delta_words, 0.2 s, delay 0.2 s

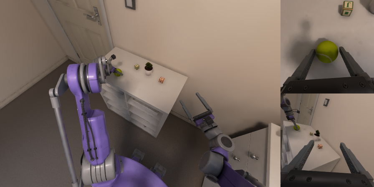R 260 541 309, -30 7 95, 90 -31 31, 80. L -185 732 667, 29 86 43, 83 0 -55, 74. Camera 1539, 0 85 53, 100 0 0

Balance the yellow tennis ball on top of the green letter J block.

R right 0 L right 4 down 10 away 5 tipaway 0
